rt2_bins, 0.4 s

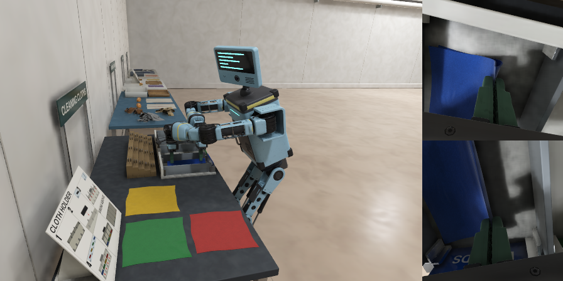R 363 -14 39, 0 15 -99, 0 -99 -15, 2. L 554 -13 37, 0 15 -99, -1 -99 -15, 2. Base. Camera 718 1519 743, -25 -91 -34, -97 25 4

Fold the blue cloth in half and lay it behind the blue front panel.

0 128 122 115 132 128 128 247 128 122 116 132 127 128 248 128 128 128
